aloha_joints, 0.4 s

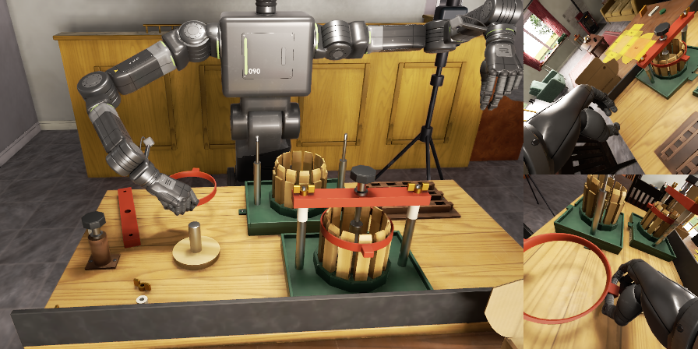R joints 47 60 -67 89 110 -65 -60, 375 -262 59, -24 5 -97, 20 98 0, 5, tips 17 32 106, 19 61 108, 6 44 64, -10 41 57, -21 39 53. L joints 137 88 -117 93 99 -73 -10, 419 505 371, 0 0 -100, -96 26 0, 19, tips 15 -29 125, 24 -64 126, 7 -64 126, -10 -40 66, -21 -39 60. Torso joints 377. Base. Camera 1340 -110 674, -88 7 -46, 7 100 0
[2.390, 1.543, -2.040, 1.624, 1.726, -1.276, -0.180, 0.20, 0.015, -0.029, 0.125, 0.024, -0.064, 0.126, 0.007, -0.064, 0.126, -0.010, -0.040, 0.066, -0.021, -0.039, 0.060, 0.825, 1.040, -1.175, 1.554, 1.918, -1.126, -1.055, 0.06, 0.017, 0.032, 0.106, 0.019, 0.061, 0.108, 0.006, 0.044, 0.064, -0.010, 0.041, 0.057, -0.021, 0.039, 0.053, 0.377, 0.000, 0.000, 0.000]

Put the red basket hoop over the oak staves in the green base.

[2.389, 1.544, -2.041, 1.625, 1.726, -1.275, -0.180, 0.20, 0.015, -0.029, 0.125, 0.024, -0.064, 0.126, 0.007, -0.064, 0.126, -0.010, -0.040, 0.066, -0.021, -0.039, 0.060, 0.830, 1.041, -1.178, 1.553, 1.924, -1.133, -1.053, 0.00, 0.020, 0.053, 0.094, 0.023, 0.039, 0.093, 0.006, 0.045, 0.062, -0.010, 0.043, 0.056, -0.021, 0.040, 0.052, 0.377, 0.000, 0.000, 0.000]
